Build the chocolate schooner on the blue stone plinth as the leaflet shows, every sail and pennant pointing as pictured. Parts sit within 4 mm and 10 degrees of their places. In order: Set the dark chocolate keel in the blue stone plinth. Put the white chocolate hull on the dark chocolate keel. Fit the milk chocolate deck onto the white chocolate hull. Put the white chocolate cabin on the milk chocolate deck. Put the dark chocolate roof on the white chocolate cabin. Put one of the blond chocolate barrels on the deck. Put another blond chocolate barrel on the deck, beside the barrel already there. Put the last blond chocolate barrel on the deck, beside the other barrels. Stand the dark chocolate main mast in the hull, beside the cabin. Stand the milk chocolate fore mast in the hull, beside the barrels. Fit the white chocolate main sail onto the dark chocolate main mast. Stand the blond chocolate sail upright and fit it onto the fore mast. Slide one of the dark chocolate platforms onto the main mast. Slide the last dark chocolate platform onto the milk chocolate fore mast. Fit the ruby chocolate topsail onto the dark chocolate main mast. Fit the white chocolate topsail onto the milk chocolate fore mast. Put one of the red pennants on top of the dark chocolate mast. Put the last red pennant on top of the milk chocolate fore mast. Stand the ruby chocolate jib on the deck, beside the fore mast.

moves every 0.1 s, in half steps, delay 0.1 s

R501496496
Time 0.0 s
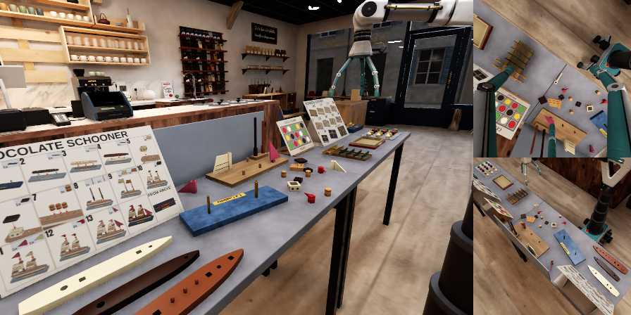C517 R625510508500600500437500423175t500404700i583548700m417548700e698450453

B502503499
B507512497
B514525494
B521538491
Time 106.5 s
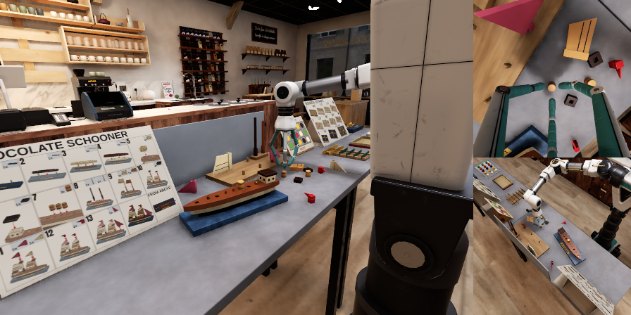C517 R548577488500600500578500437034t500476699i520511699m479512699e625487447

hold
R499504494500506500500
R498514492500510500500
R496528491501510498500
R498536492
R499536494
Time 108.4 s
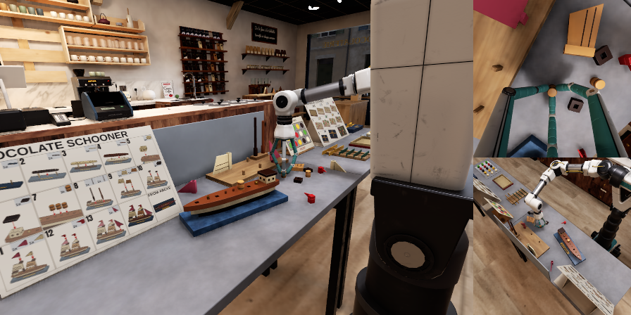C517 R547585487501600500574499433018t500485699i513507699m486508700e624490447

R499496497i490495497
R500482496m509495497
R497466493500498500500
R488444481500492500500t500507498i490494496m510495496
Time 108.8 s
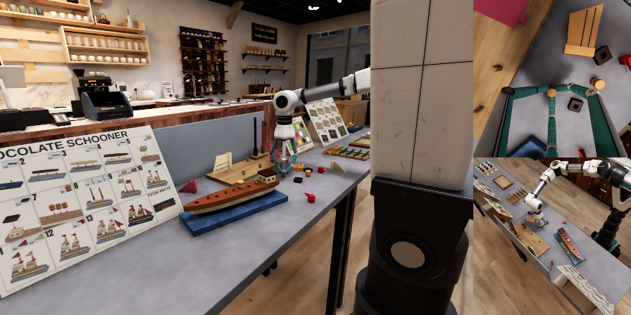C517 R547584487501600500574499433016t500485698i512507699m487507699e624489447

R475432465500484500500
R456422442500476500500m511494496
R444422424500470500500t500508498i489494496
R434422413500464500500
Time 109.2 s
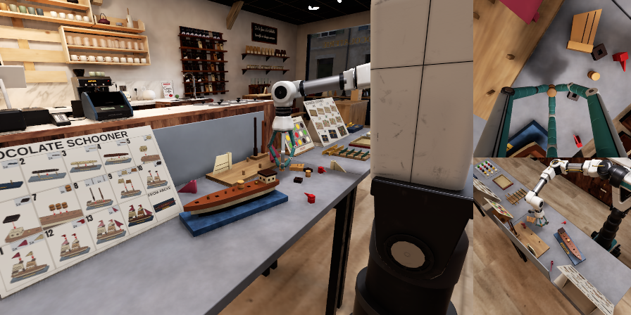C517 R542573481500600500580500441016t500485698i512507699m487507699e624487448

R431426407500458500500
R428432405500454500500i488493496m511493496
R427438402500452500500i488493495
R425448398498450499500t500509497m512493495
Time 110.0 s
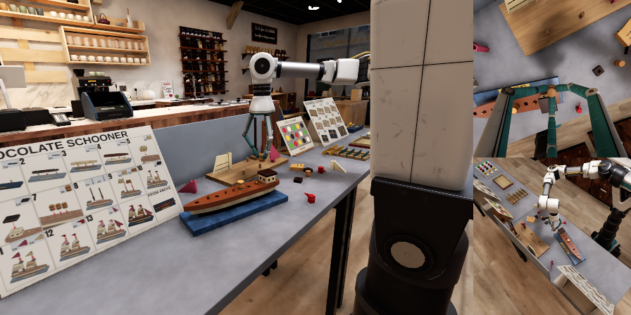C517 R515554446500600501600500495015t500486699i511506699m487507699e603490454

R419502392500454500500
R424510400499462502500
R431514407499468502500
R443516422499476502500
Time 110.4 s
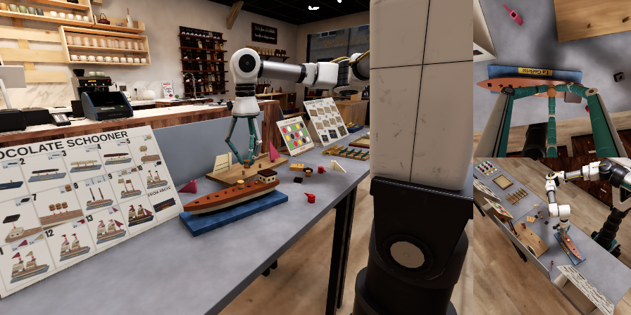C517 R503555431500600501599500517015t500486699i511507699m487507699e586494454

R455518436500482500500
R470520458500486500500
R482524472500490500500
R491524485
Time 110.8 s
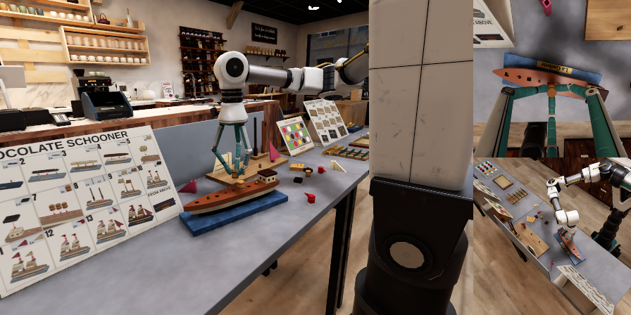C517 R496559421500600501596500528015t500486699i511507699m487507699e577497452

R497520493500496500500
R499512497
R499504497
hold
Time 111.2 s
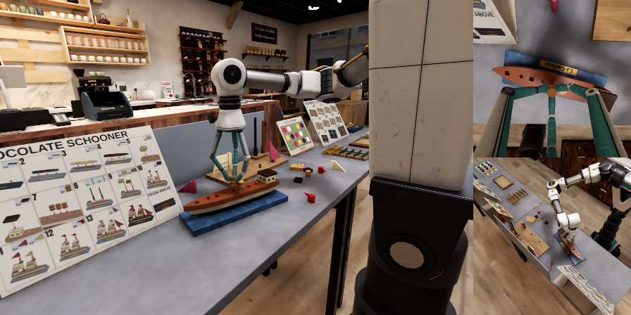C517 R495562420500600501595500530015t500486699i511507699m487507699e577498452

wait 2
R501500498
R501504498
R502506501
R500508500
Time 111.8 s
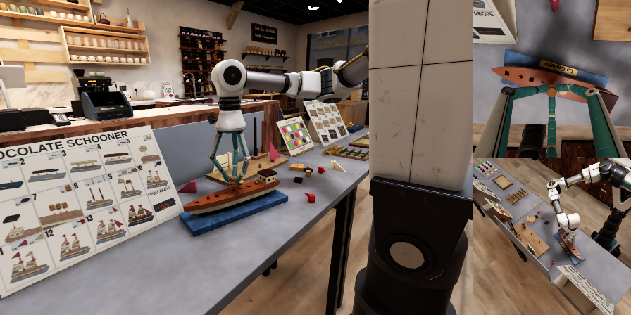C517 R495563420500600501595500530015t500486699i511507699m487507699e577499452

R500508500
R501508498
R501508498
R501506498
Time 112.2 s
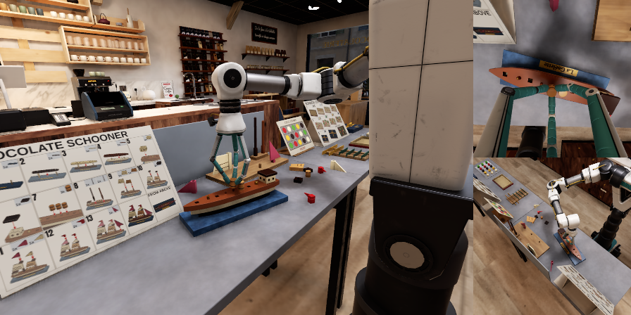C517 R495565420500600500595500530015t500486699i511507699m487507699e577499452

R499506497
R499506497
R499508497
R499508497
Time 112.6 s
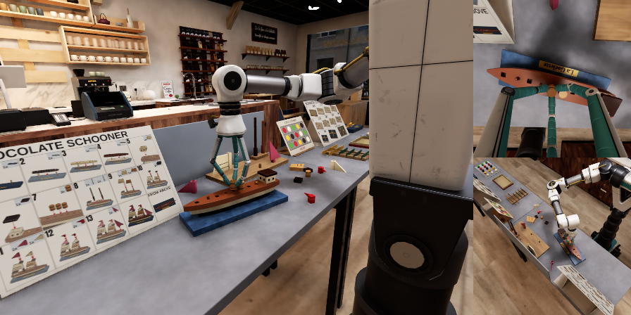C517 R495566420500600501595500530015t500486699i511507699m487507699e578500451

R499508497
R500508496
hold
hold
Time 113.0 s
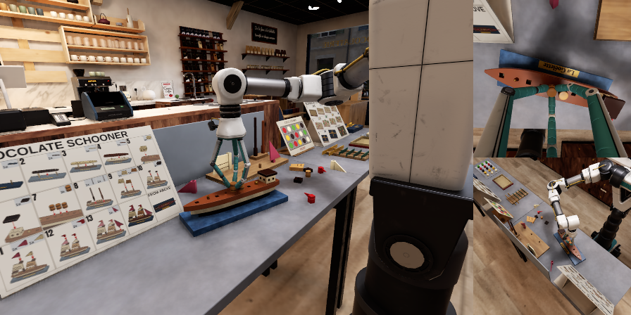C517 R495568420500600501595500530015t500486699i511507699m487507699e578501451

hold
Rt500505499i494496498m507497498
Rt500501500i500500501m500500501
Rt500499500i501501500m499500500
Rt500498500i501501500m499501500
Ri501501499m498501499
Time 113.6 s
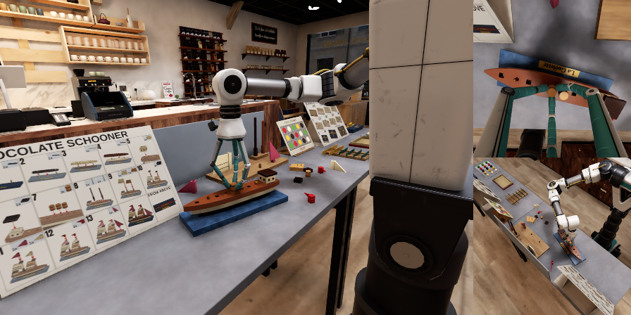C517 R495568420500600501595500530019t500484699i513507699m485508699e578501451

Rt500497500i502501500m498501500
Rt500494500i506504500m495503500
hold
hold
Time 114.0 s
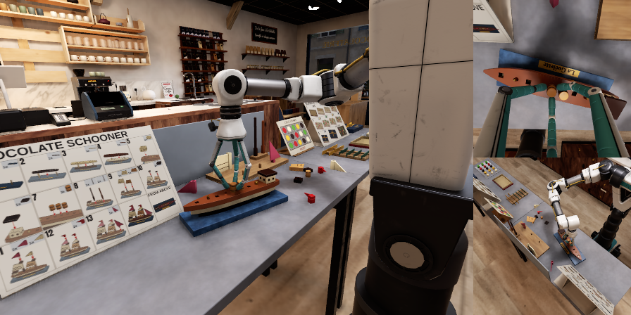C517 R495568420500600501595500530030t500478699i518511699m481510699e578501451

Ri502501500
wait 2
R499488497m500501500
R499474497
R505456503500502500500
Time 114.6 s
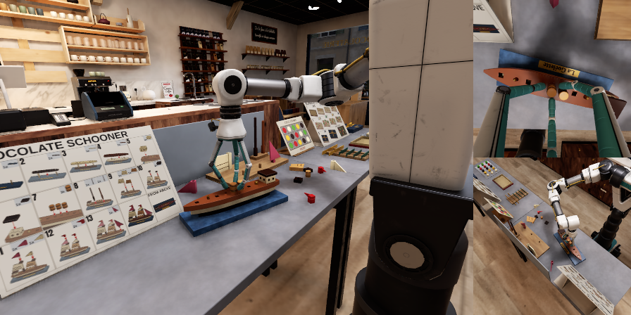C517 R495567420500600501595500530033t500477699i520512699m480511699e578500451

R518442513500506500500
R539442532500512500500
R566452553500516500500
R587464572500520500500
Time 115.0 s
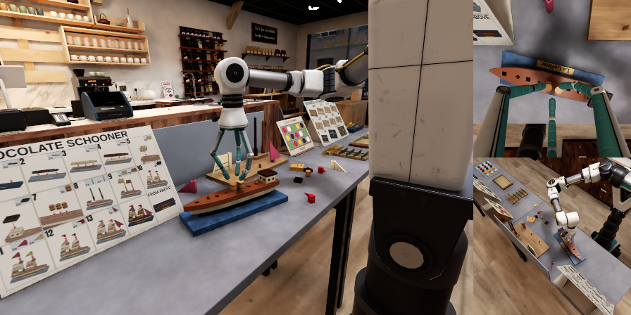C517 R499559424500600501597500526033t500477699i520512699m480512699e584496453

R602470583500522500500
R607474586500526500500
R607480586501528498500
R608488587501530498500
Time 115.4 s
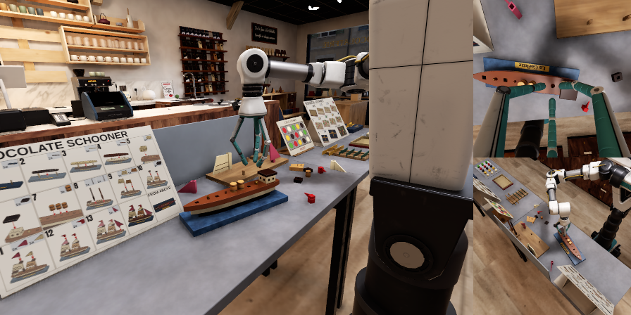C517 R516554438499600500599501513033t500477699i520512699m480512699e606489453

R607494589501532498500
R607504589500534500500
R607514589498534499500
R605524588500532500500
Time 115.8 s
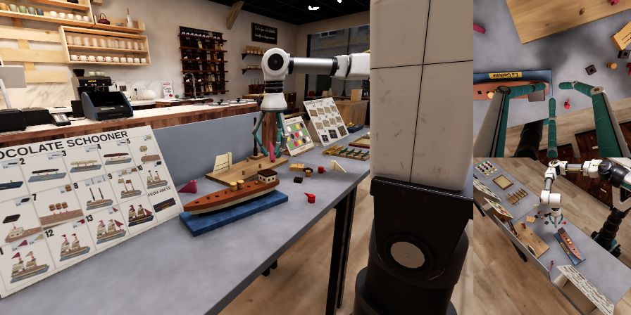C517 R534554453500600500600500494033t500477699i520512699m480512699e625483448

R605532585500532500500
R603540584501530498500
R603546584501528498500
R598550581501526498500
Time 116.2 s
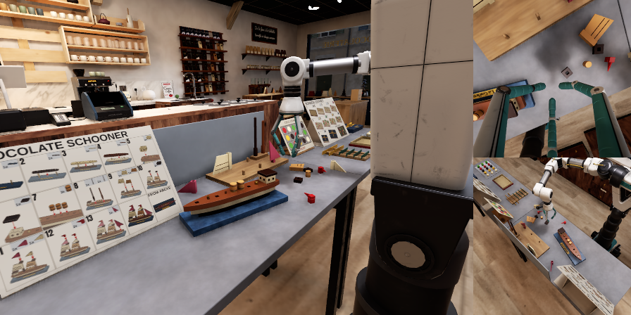C517 R554561471500600500596500473033t500477699i520512699m480512699e638477442

R592550575502524501500
R582544566502520501500
R567538554502514501500
R547534539502510501500
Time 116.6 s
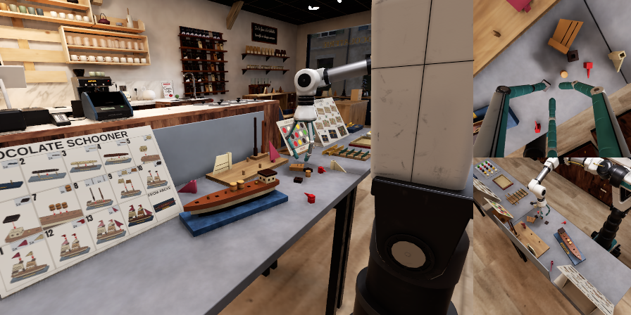C517 R568569482500600500593500462033t500477699i520512699m480512699e643474439

R530534524501506498500
R515530510501504498500
R505526503
R503518499502502501500
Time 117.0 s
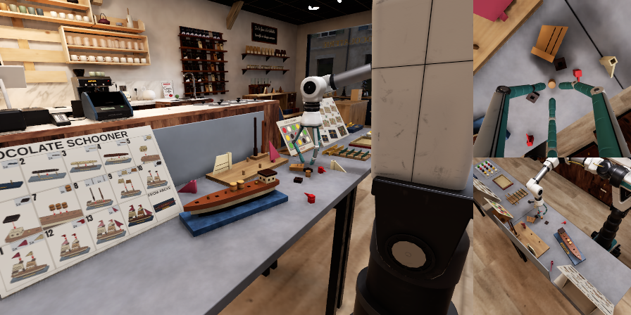C517 R573575486500600500591500459033t500477699i520512699m480512699e643475439

hold
hold
hold
R498506496
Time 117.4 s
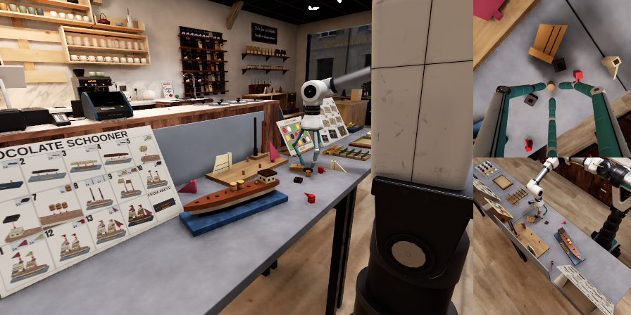C517 R573577486500600500591500458033t500477699i520512699m480512699e644475439

R498518496500502500500
R498532496500504500500
R498538496501506498500
R496534495501506498500
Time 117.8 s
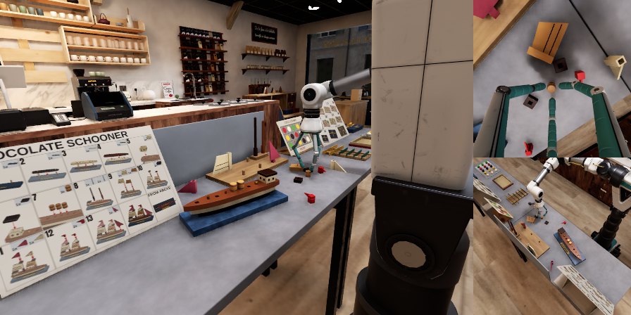C517 R573582486500600500590500456033t500477699i520512699m480512699e642477439

R496526495
hold
R499504497
hold
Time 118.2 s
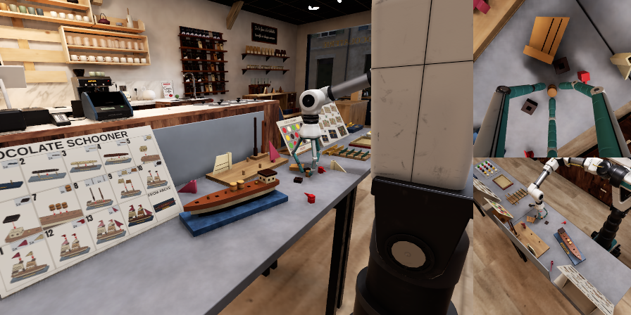C517 R572585486501600500589500455033t500477699i520512699m480512699e641479440

hold
Rt500504500i495497500m504497500
Rt500510500i491494500m509495500
Rt500511500i490494500m509494500
Rt500503500i495497499m504497499
